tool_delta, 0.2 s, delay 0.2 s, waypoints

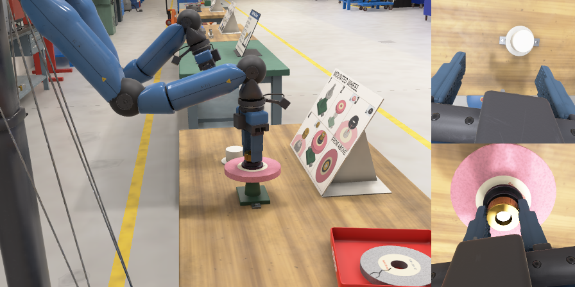R 80 473 1275, 0 100 0, -38 0 92, 39. L -5 367 1616, 37 93 -7, -6 -6 -100, 94. Base. Camera 597, -1 33 95, 100 3 0

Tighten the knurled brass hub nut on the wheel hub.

R500501500500500520510 L500500501 B500501500
